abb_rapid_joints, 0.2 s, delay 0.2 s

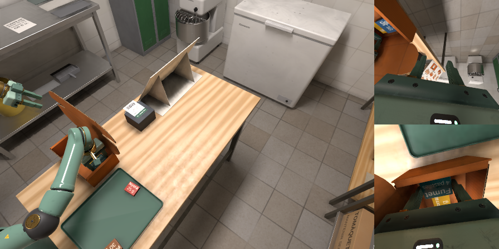R joints 109 19 -84 62 129 -119 -16, 661 -144 58, -1 0 -100, -99 -17 1, 69. L joints 122 55 -82 107 110 -88 59, 625 228 205, 58 -23 -78, 36 93 0, 50. Torso joints 166. Base. Camera 657 -716 911, 42 41 -81, 71 -71 0
T_ROB_R: MoveAbsJ [109.4,19.2,-84.3,61.9,129.4,-119.2,-16.4], vmax, fine, tool0;
T_ROB_R: g_MoveTo 69.0;
T_ROB_L: MoveAbsJ [122.4,55.1,-81.8,106.7,109.7,-88.1,58.7], vmax, fine, tool0;
T_ROB_L: g_MoveTo 49.7;
Set_torso [165.5];
Set_base [0.0,0.0,0.0];

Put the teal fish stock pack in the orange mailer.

T_ROB_R: MoveAbsJ [105.1,19.7,-83.9,63.0,123.9,-114.8,-18.6], vmax, fine, tool0;
T_ROB_R: g_MoveTo 59.0;
Set_base [0.1,-0.2,0.0];
